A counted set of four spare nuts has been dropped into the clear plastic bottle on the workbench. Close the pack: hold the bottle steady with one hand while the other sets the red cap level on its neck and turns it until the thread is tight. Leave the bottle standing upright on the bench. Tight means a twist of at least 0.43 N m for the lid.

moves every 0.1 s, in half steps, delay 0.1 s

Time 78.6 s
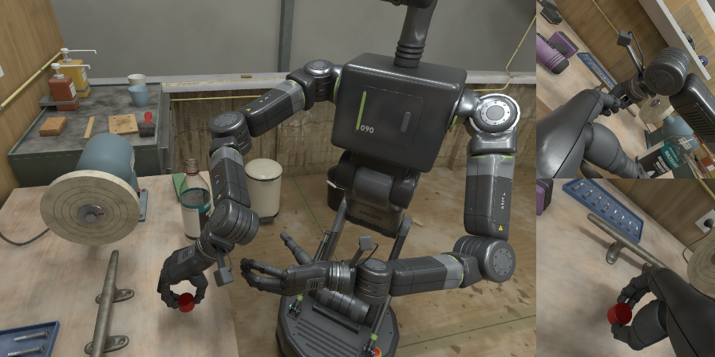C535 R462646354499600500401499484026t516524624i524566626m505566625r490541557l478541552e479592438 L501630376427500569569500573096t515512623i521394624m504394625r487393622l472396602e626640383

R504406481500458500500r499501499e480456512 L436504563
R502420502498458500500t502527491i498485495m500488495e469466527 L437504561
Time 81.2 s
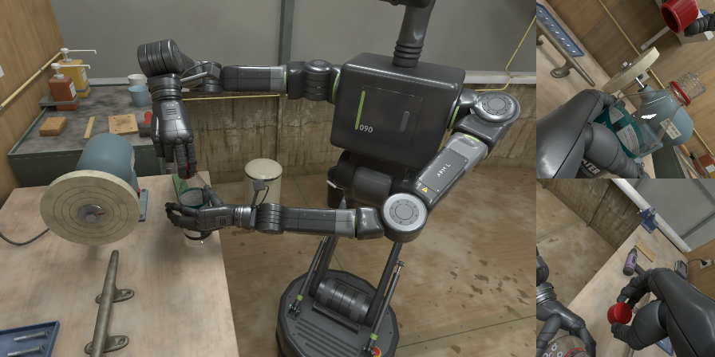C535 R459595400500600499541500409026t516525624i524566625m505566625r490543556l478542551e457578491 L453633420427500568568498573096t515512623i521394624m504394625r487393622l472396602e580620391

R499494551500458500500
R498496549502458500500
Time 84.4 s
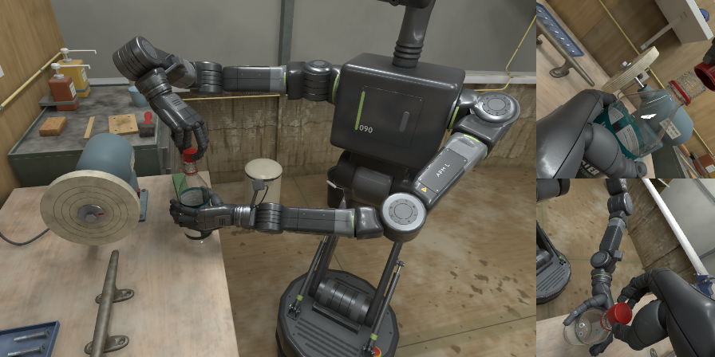C535 R458597417500600500588500453026t515525624i524566625m505566625r490543556l478542551e457578491 L453633420427500568568499573074t515500624i521412625m504411625r488411622l472401605e579620391

Li500505500m500505500r500505500
Li500505500m500505500r500505500
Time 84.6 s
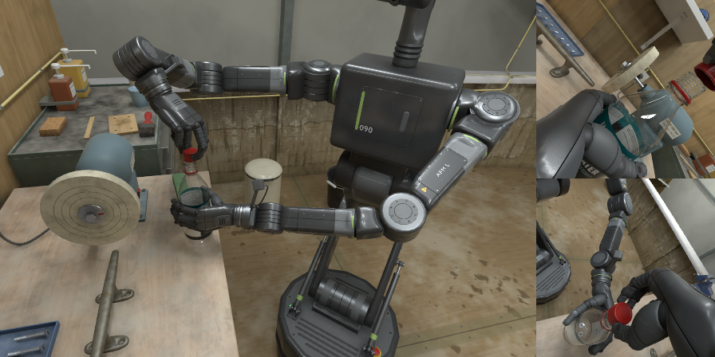C535 R458597417500600500588500453026t515525624i524566625m505566625r490543556l478542551e457578491 L453633420427500568568498573071t515501624i521415625m504414625r488414622l472401605e579620391

Li500505500m500505500r500505500
Li500505500m500505500r500505500
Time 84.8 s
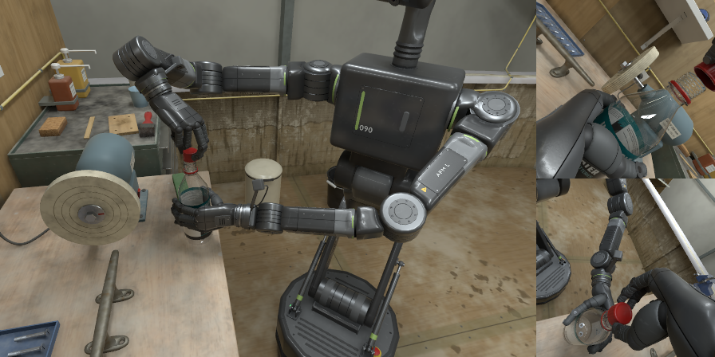C535 R458597417500600500588500453026t515525624i524566625m505566625r490543556l478542551e457578491 L453633420427500568568498573068t515501624i521418625m504417625r488417622l472401605e579620391

Li500505500m500505500r500505500
Li501500500m500505500r500505500
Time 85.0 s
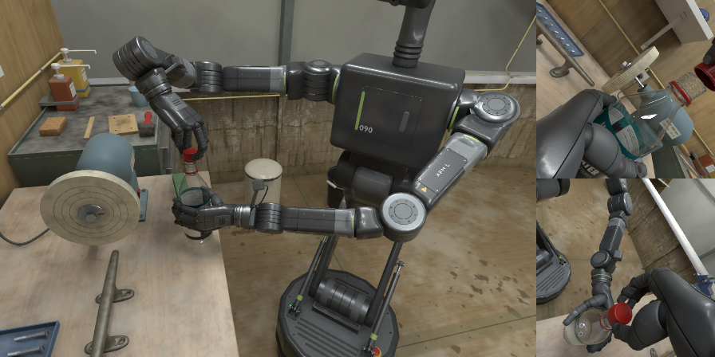C535 R458597417500600500588500453026t515525624i524566625m505566625r490543556l478542551e457578491 L453633420427500568568498573066t515501624i521420625m504420625r488420622l472401605e579620391

Li500499500m500505500r500505500
Lm500505500r500505500
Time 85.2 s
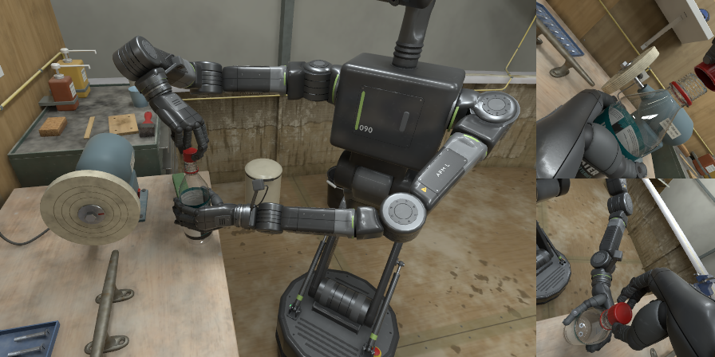C535 R458597417500600500588500453026t515525624i524566625m505566625r490543556l478542551e457578491 L453633420427500568568498573065t515501624i521420625m504423625r488422622l472401605e579620391

L502498500498500502500m500505500r500499500
L502500502495500503500m500505500r500499500
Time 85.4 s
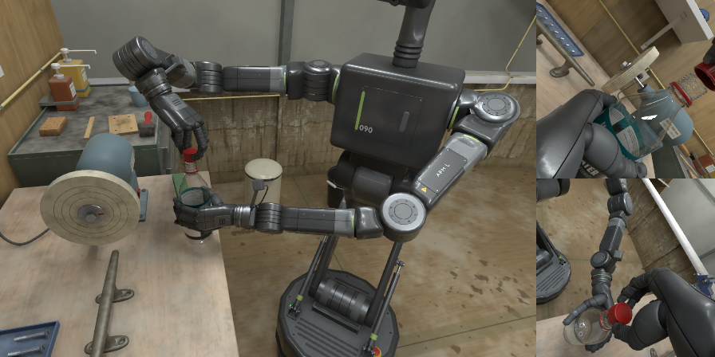C535 R458597417500600500588500453026t515525624i524566625m505566625r490543556l478542551e457578491 L453633420427500568568499573064t515501624i521419625m504425625r488423622l472401605e579620392

L504502501495500503500t500491501i500503500m500501500r500501500l500501500
L504504501497500503500t501480501i500509499m500502499
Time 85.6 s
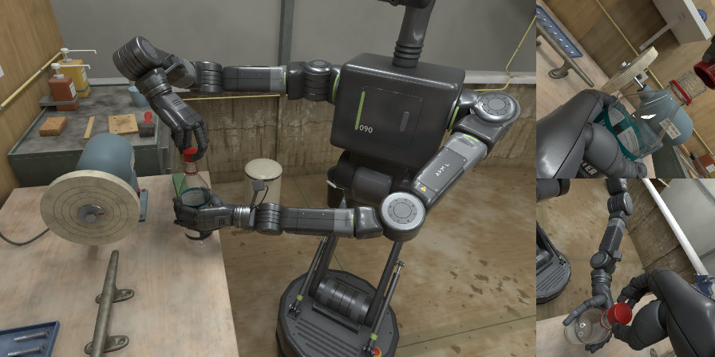C535 R458597417500600500588500453026t515525624i524566625m505566625r490543556l478542551e457578491 L453634420427500568568501573062t515500624i521420625m504427626r488422622l472402606e579620392

Lt501470499i500514498m500505498r500504499l500502501
Lt500472498i500514498m500507497r500504499l500502501
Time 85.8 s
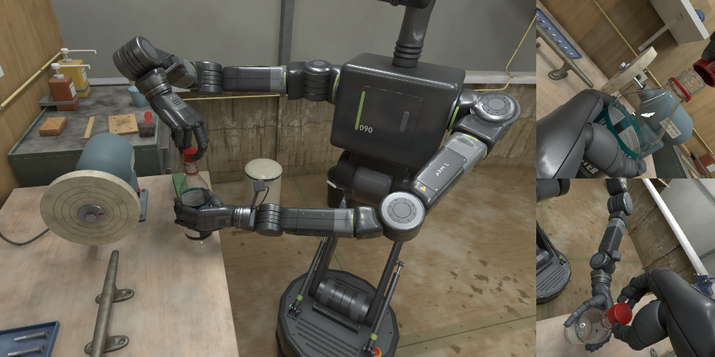C535 R458597417500600500588500453026t515525624i524566625m505566625r490543556l478542551e457578491 L453634420427500568568502573054t517493625i521422625m504426625r488424622l473404606e579619392

Lm500508497r500504499l499503501
Lt498479498i499513498r500504499
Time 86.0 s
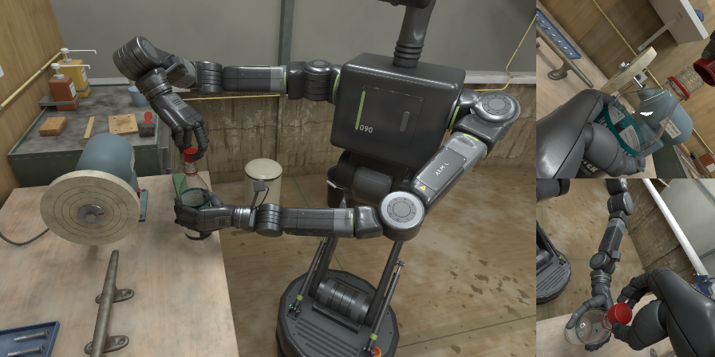C535 R458597417500600500588500453026t515525624i524566625m505566625r490543556l478542551e457578491 L453634420427500568568502573050t517490624i521423625m504427625r488425621l472406607e579619392

Ll500501500
R502498498 Lt497480498r500505500l500507502
R499500494
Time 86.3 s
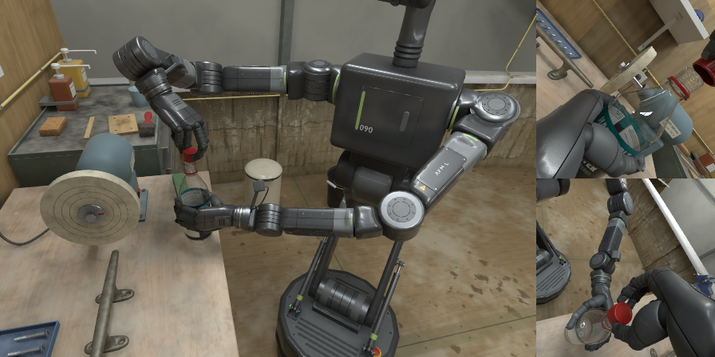C535 R458597417500600500588500453026t515525624i524566625m505566625r490543556l478542551e457578491 L453634420427500568568502573050t517490624i521423624m504427625r487425621l472407608e579619392

R498502492
R499506496 L504502499t497480499m500508498r501506499
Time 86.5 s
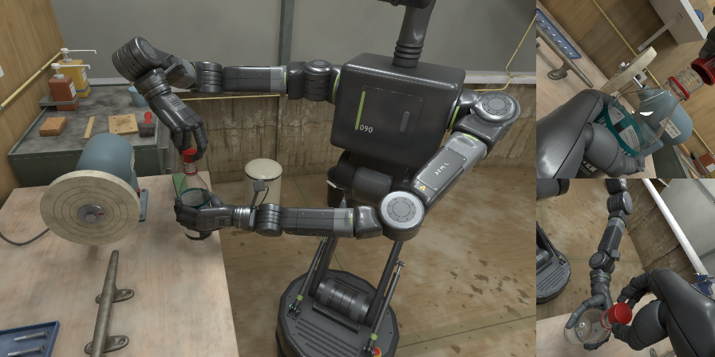C535 R457597416500600500588500453026t515525624i524566625m505566625r490543556l478542551e457578490 L453634420427500568568502573050t517490624i520424624m504427625r487426622l472411609e579619392

R502510500
R502512502
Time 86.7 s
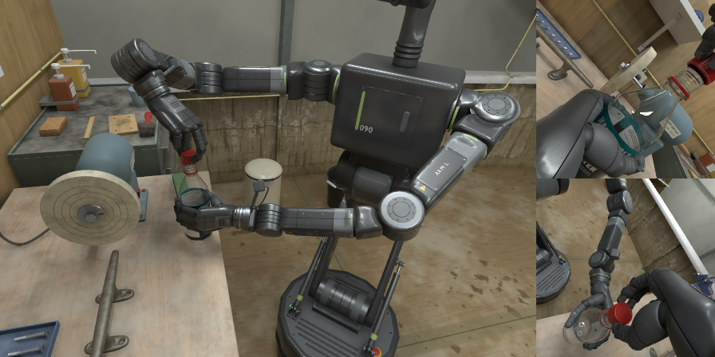C535 R457598416500600500588500453026t515525624i524566625m505566625r490543556l478542551e457579490 L453634420427500568568502573050t517491624i520424624m504427625r488426622l472411609e579619392

R502510502 Lt496479499i500512499l501501500
R502510500
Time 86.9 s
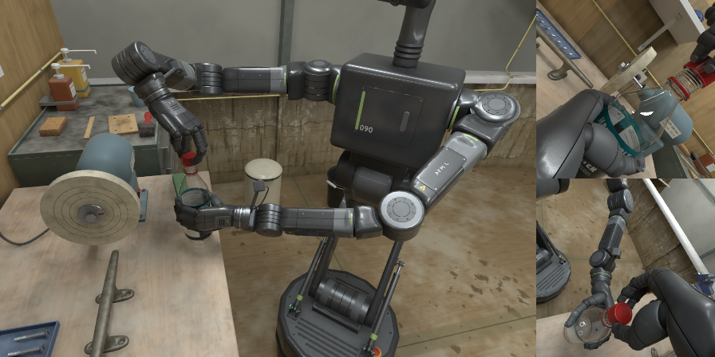C535 R457600416500600500588500453026t515525624i524566625m505566625r490543556l478542551e457579491 L453634420427500568568503573050t516491624i521424624m504428625r488426622l472411609e579619392

R502510500
R504510499
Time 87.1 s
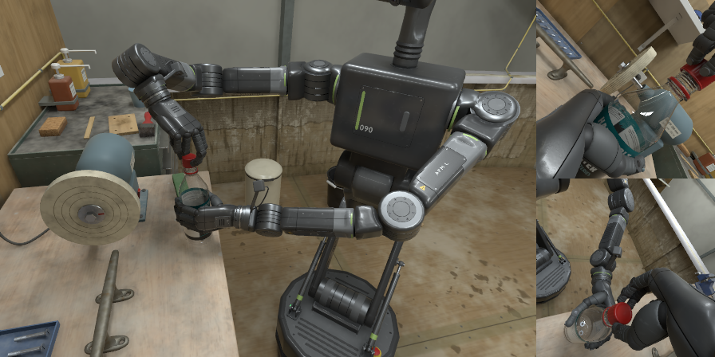C535 R457601416500600500588500453026t515525624i524566625m505566625r490543556l478542551e457580491 L453634420427500568568502573051t516491624i521424625m504428625r488426622l473411609e579619392

R504510501 Lt496477498r500505499
R502510502
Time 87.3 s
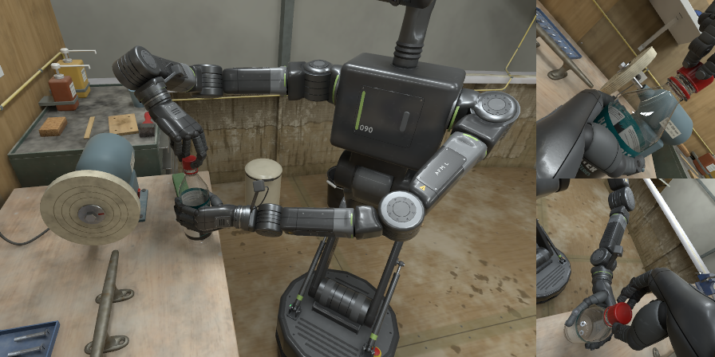C535 R457602416500600500588500453026t515525624i524566625m505566625r490543556l478542551e457580491 L453634420427500568568502573051t516491624i521424625m504428625r488426622l473411609e579619392

R502510500
R502512500
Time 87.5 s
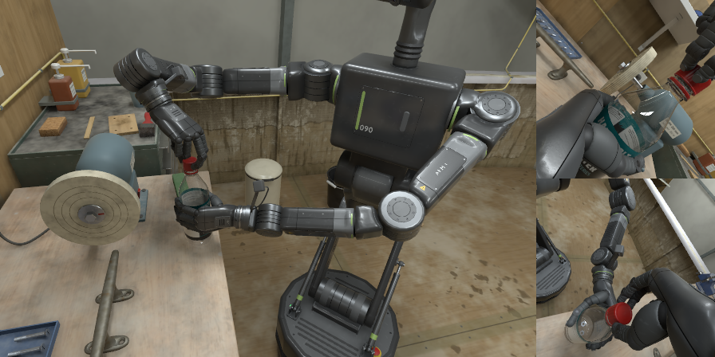C535 R457603416500600500588500453026t515525624i524566625m505566625r490543556l478542551e457580491 L453634420427500568568502573050t516491624i521424625m504427625r488426622l473411608e579619392

R502498500 L502498500
R500496500
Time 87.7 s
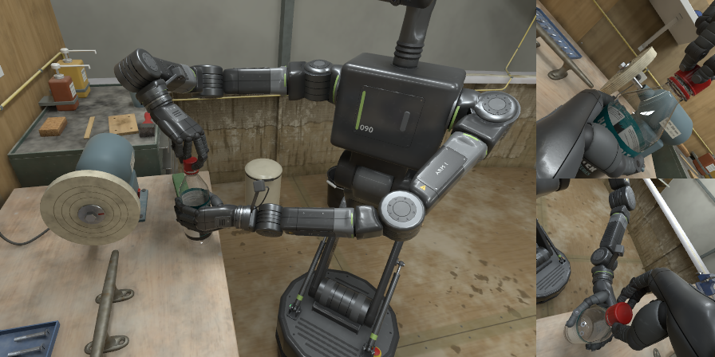C535 R458603416500600500588500453026t515525624i524566625m505566625r490543556l478542551e457580492 L453634420427500568568502573050t515491624i521424625m504427625r488426622l473411608e579619392

hold
hold
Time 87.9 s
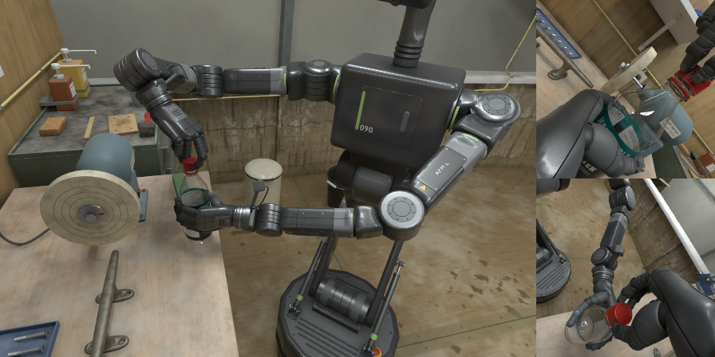C535 R457603416500600500588500453026t515525624i524566625m505566625r490543556l478542551e457580491 L452634420427500568568502573050t515491624i521424625m504428625r488426622l473411608e579619392

L504498501t496479498l500502501
hold
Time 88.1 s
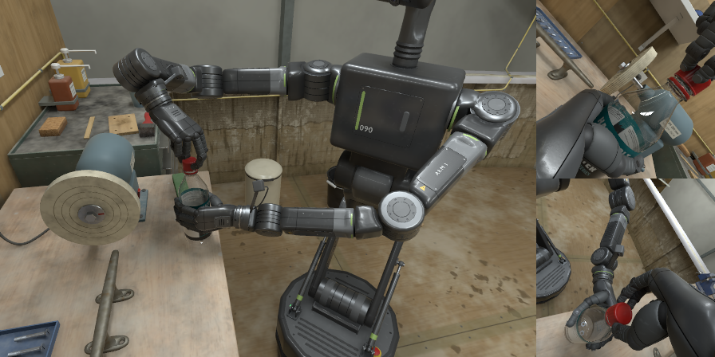C535 R457603416500600500588500453026t515525624i524566625m505566625r490543556l478542551e457580491 L453634420427500568568502573050t515491624i521424625m504428625r488426622l473410609e579619392

R502498500500506502500t503531489i497482494m501487495
R502498500500524502500t503532488
R502498500500544500500 Ll500501500
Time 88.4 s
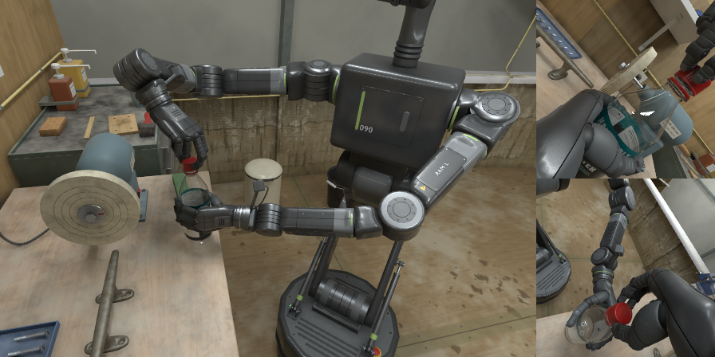C535 R457603416500600500587500451026t515525624i524566625m506566625r490543556l478542551e457580493 L453634420427500568568502573050t515491624i521424625m504428625r488426622l472410609e579619392

R500498502498564500500
R500498502498576500500
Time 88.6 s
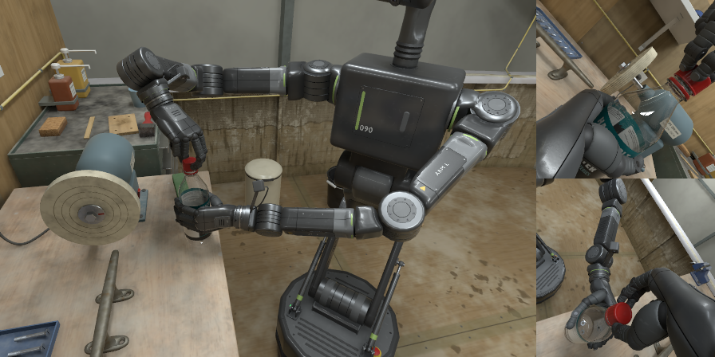C535 R457603415500600500578500437026t515525624i524566625m507566625r490543556l478542551e457580498 L453634420427500568568502573050t515490624i521424625m504428625r488426622l472410608e579619392

R502500502500582500500
R502500500500584500500
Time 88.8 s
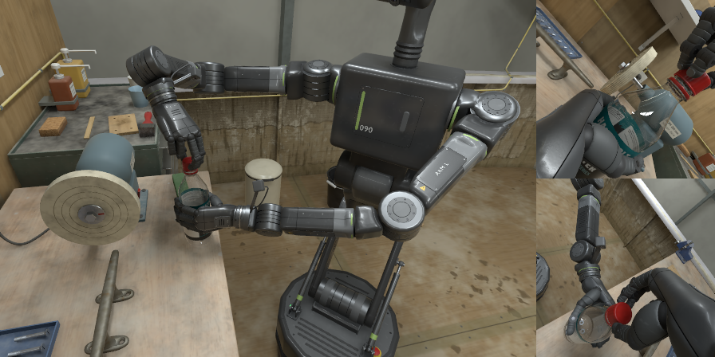C535 R457603416500600500558500419026t515525624i524566625m507566625r490543556l478542551e458580505 L452634420427500568568502573050t515490624i521424625m504428625r487426622l472410608e579619392

R502500498500582500500
R502498500500582500500
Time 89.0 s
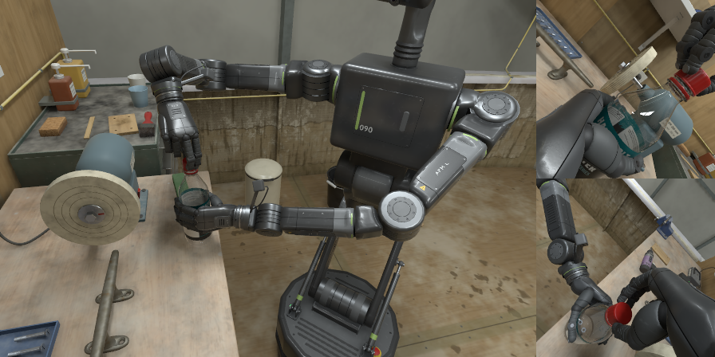C535 R457603416500600500534500406026t515525624i524566626m507566625r490543556l478542551e459579510 L453634420427500569569502573050t515490624i521424625m504427625r487426622l472410608e579619392

R502498500500582500500
R500500500500582500500t504532488
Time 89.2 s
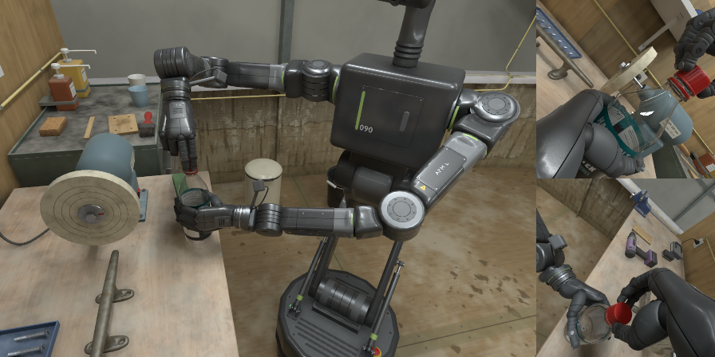C535 R457603416500600500507500400026t515525624i524566626m507566625r490543556l478542551e460578513 L453634420427500569569502573050t515490624i521424625m504428625r487426622l472410608e579619392

R500500498498584500500
R500500500498584500500e498492490
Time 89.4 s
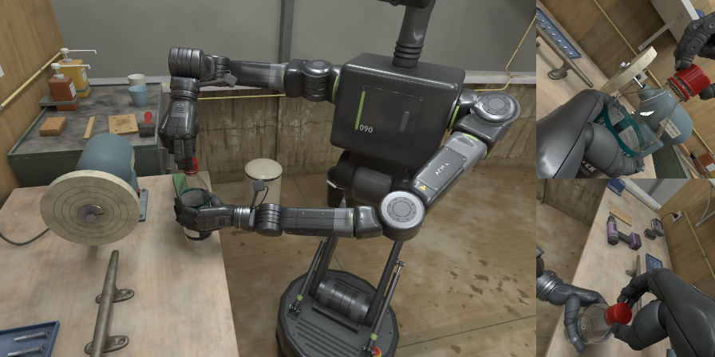C535 R457603416500600500480500402026t515525624i524566625m507566625r490543556l478542551e460578513 L453634420427500569569502573050t515490624i521424625m504427625r487426622l472410608e579619392

R502500500500582500500
R500500500500582500500
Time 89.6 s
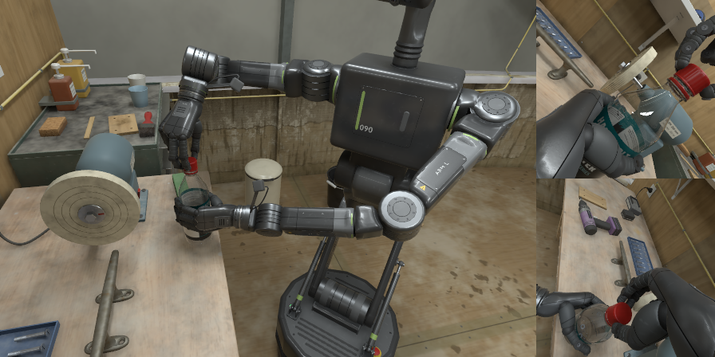C535 R457603416500600499454499411026t515525624i524566625m507566625r490543556l478542551e459577512 L453634420427500569569502573050t515490624i521424625m504427625r487426622l472410608e579619392

R500500498500584500500
R500500500500584500500
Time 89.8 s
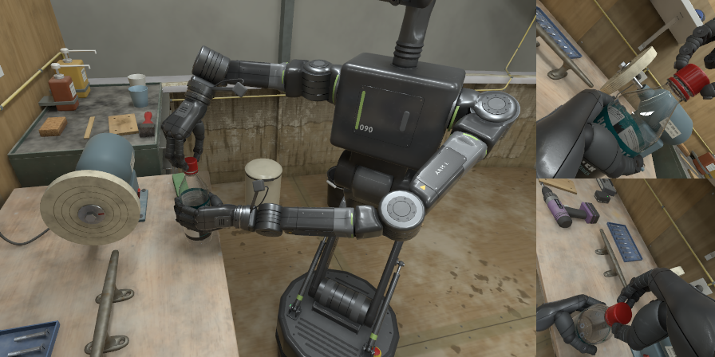C535 R456603416500600499432499427026t515525624i524566625m507566625r490543556l478542551e458578507 L453634420427500569569502573050t515490624i521424625m504427625r487426622l472410608e579619392

R500500500502584500500
R500500500502580500500e493498428
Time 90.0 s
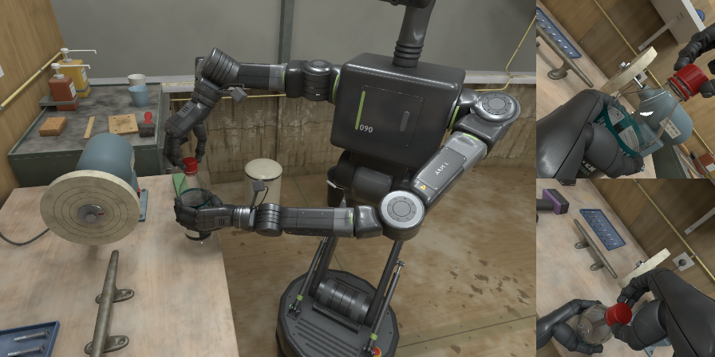C535 R456603416500600499414499449026t515524624i524566625m507566625r490543556l478542551e457578500 L453634420427500569569502573050t515490624i521424625m504427625r487426622l472410608e579619392

R502500500502576500500e496484433
R502500500502572500500t505533488e498460443
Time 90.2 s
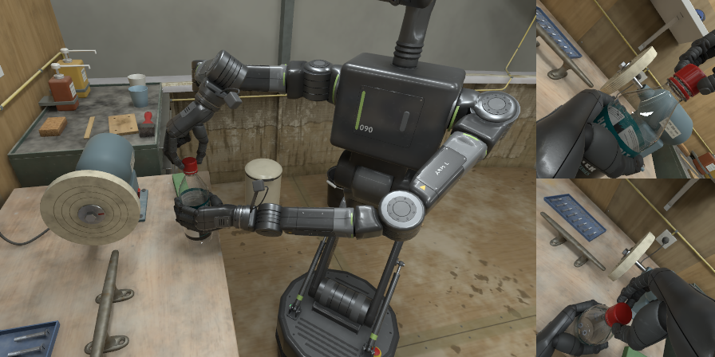C535 R456603416500600499404500473026t514524624i524565625m507566625r490543556l478542551e457577493 L453634420427500569569501573050t515490624i521424625m504427625r487426622l472410608e579619392

R502500502502570500500e504426454 Le498498502
R502500502502570500500e511404457
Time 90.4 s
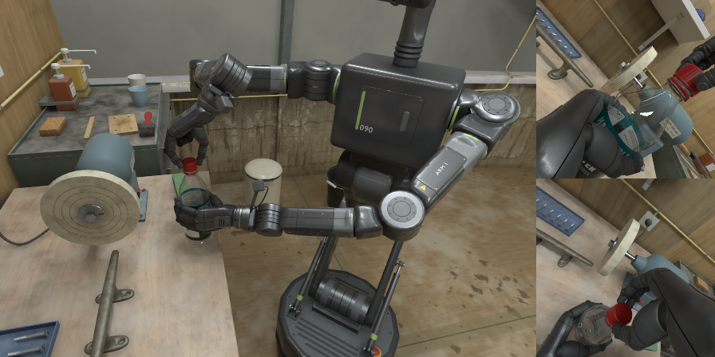C535 R456603416500600499400500496026t514524624i524565625m507566625r490543556l478542551e457571488 L453634420427500569569501573050t515490624i520424625m504427625r487426622l472410608e579619392

R501500504502568500500e515406464
R500500502502562500500e518422461
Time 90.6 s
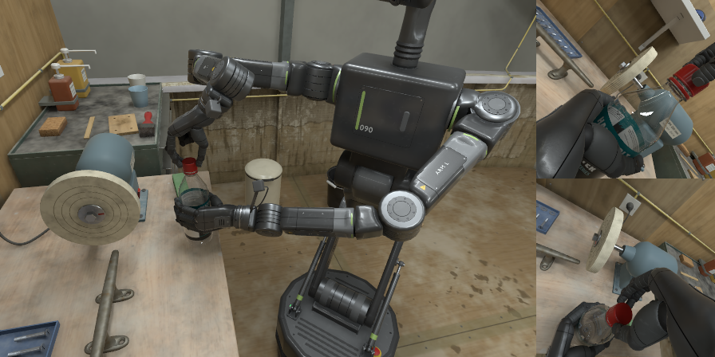C535 R457603416500600499402500519026t514524624i524565625m507566625r490543556l478542551e458562485 L453634420427500569569501573050t515490624i520424625m504427625r487426622l472410608e579619391

R500498502502546500500e514446472
R500498502502526500500t507533488m499487495
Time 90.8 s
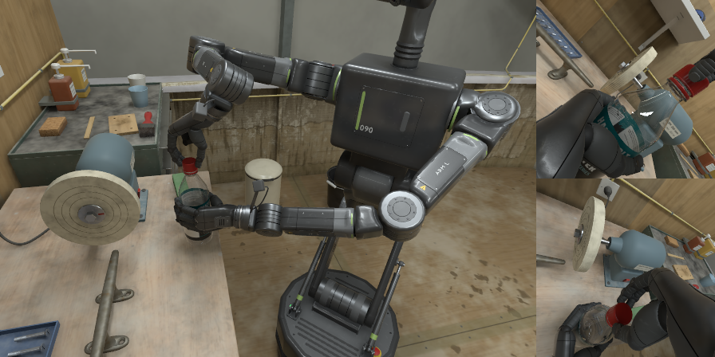C535 R456603416500600499407500538026t514524624i524565625m507566625r490543556l478542551e460556481 L453634420427500569569501573050t515490624i520424625m504427625r487426622l472410608e578619392

hold
hold
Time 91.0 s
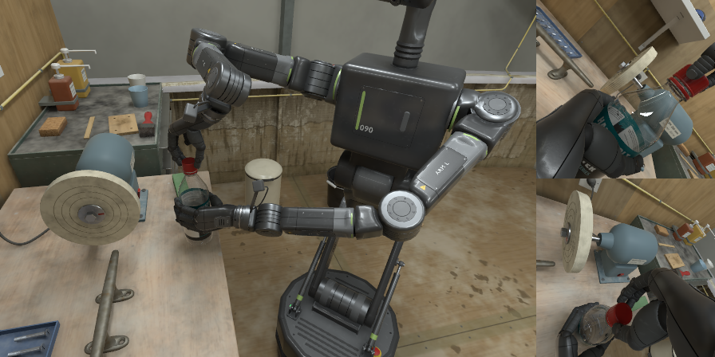C535 R456603416500600499410500544026t515524624i524565625m507566625r490543556l478542551e460555481 L452634420427500569569501573050t515490624i520424625m504427625r487426622l472410608e578619392

hold
R504498499500500500500
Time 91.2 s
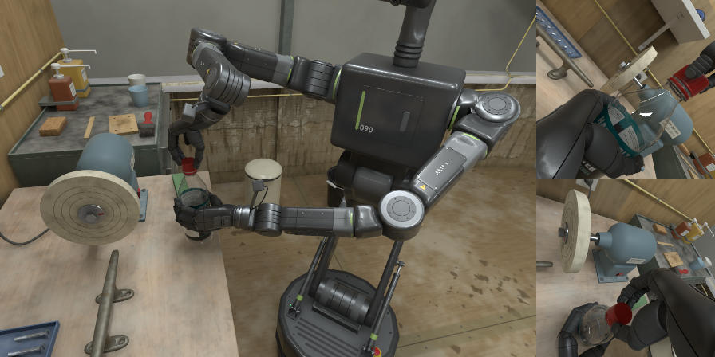C535 R456603416500600499410500544026t516524624i524566625m507565625r490543556l478542551e460555481 L452634420427500569569501573050t515490624i520424625m504427625r487426622l472410608e578619392

hold
hold
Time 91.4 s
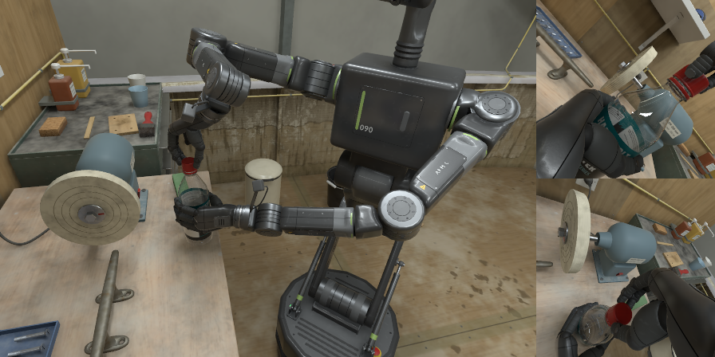C535 R456603416499600499410500544026t516524624i524566625m507565625r490543556l478542551e460555481 L452634420427500569569501573050t515490624i520424625m504427625r487426622l472410608e578619392

R502498502
Rt504529490i498485495m499489496
Rt501512497i499493498m500495498
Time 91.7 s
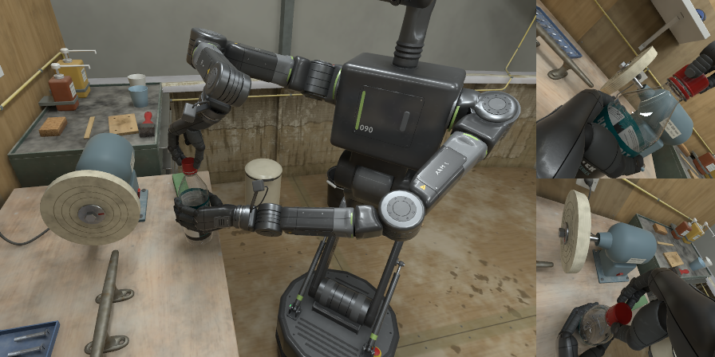C535 R456603416499600499410500544026t516524624i524566625m507565625r490543556l478542551e460555481 L452634420427500569569501573050t515490624i520424625m504427625r487426622l472410608e578619392

Rt500499500i500501500m500501500e502494500
R502500500502498500500t500499500 Lt495480498m501507498r501506499
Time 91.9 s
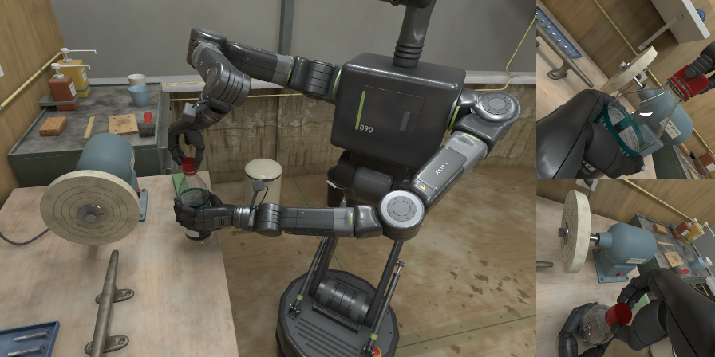C535 R456603416499600499410500544027t516523624i524566625m506565625r490543556l478542551e460554481 L452634420427500569569501573050t515490624i520424625m504427625r487426622l472410608e578619392

R504498499502496500500t500499500i500502500m500502500e505482503
R502498500502480500500t501499500i500503500m500502500e506474517
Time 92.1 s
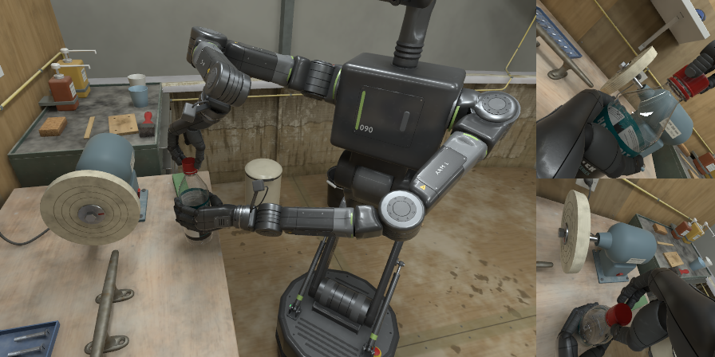C535 R456603416499600499410500543030t515521624i524567626m506567625r490543556l478542551e461553481 L453634420427500569569501573050t515490624i521424625m504427625r488426622l472410608e579619392

R502496500500458500500t501497500i500505500m500505500
R502498502500432500500t500495500i500508500m500508500r500499502l500499504e495500562
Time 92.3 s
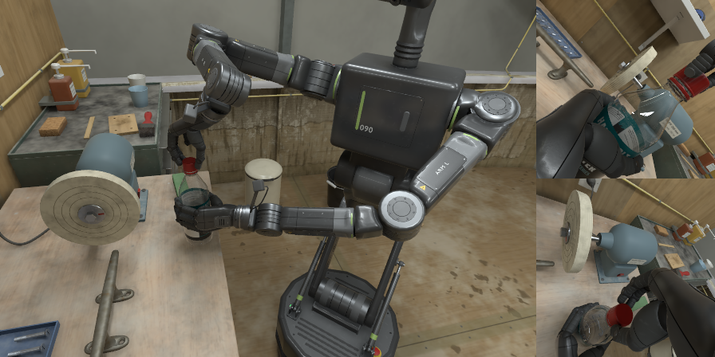C535 R456603416500600500407500536033t516520624i524569626m506568625r490543556l478542551e461551484 L453634420427500569569502573050t514490624i521424625m504428625r488426622l472410608e579619392

R503498503500414500500i500506500r500498506l500499503 L502502500
R502498502500404500500t499499500r500498504l501498506
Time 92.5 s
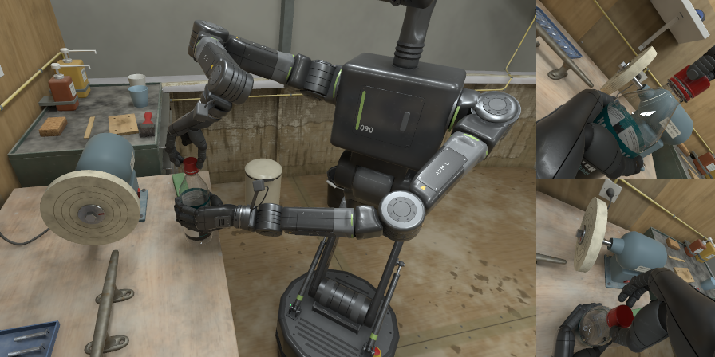C535 R456603416500600500401500513041t516518624i524573626m507573625r490543557l478541553e460552491 L453634420427500569569502573050t514491624i521424625m504428625r488426622l472410608e578619392

R502498502500404500500t499501500r500498506l501499504
R502498500500402500500r500499505l500500503
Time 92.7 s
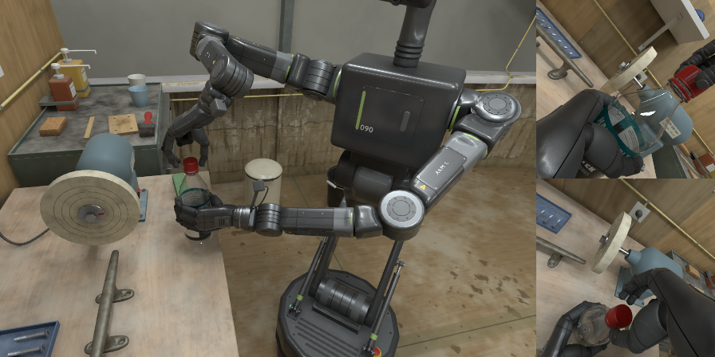C535 R456603416500600500402500480044t515517624i524575626m506575625r490541561l478540556e460556500 L453634420427500568568502573050t514491624i521424625m504428625r488426622l473410608e578619392

R502498500500402500500r500499505l500500502 Lt497479499i500511499l499501500
R502498500500402500500t500501500r500500502 L504502499
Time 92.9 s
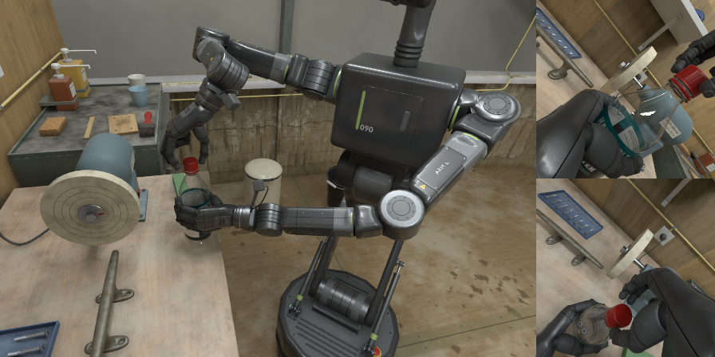C535 R456603416500600500414500450043t515518624i524575626m506575625r490540564l478540558e460561508 L453634420427500568568502573050t514491624i521424625m504428625r488426622l473410608e578619392

R502498500500402500500r500500501
R502498500500402500500l501500501
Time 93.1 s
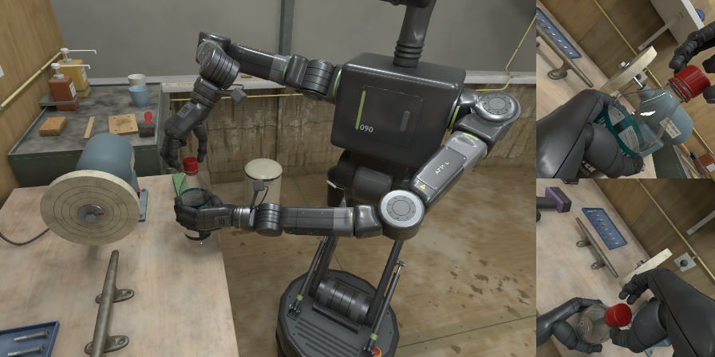C535 R456603416500600500434500425042t515518624i524575626m506575625r490540566l478539558e461564513 L453634420427500568568502573051t514491624i521424625m505428625r488426622l472410608e578619392

R502498500500402498500
R502498500500404498500
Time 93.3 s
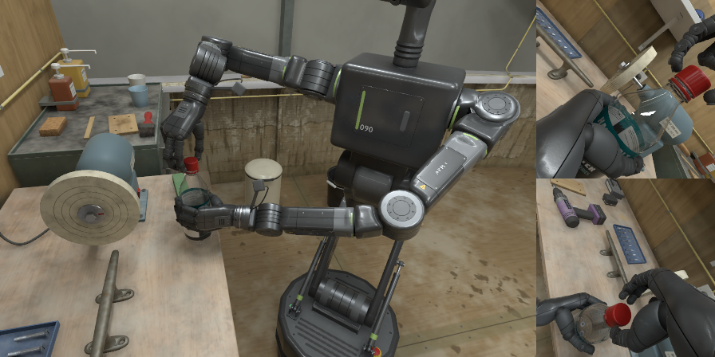C535 R456603416500600501462501407042t515518624i524575626m506575625r490540566l479539559e461567516 L453634420427500568568502573051t514491624i521424625m505428625r488426622l472411608e578619392

R500498500500402500500e499498494
R502498498498408500500
